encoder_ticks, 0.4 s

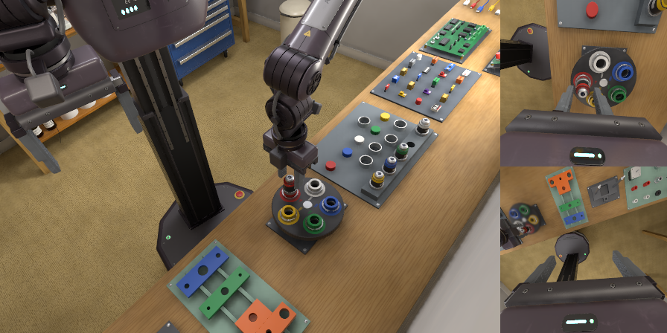R joints -29 136 50 123 -75 38 159, 394 -206 1258, 0 0 -100, 0 -100 0, 110. L joints 88 29 -115 102 -65 -7 -97, 424 109 961, 0 0 -100, 98 20 0, 38. Torso joints 882. Base. Camera 813 -184 1581, -58 29 -76, 55 83 -10
1723,3592,2618,3452,1200,2478,3859,110,3054,2377,741,3207,1305,1973,945,38,882,0,0,2048

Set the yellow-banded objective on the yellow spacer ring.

1725,3594,2619,3448,1198,2483,3857,110,3077,2471,790,3220,1249,1997,1300,38,880,0,0,2048
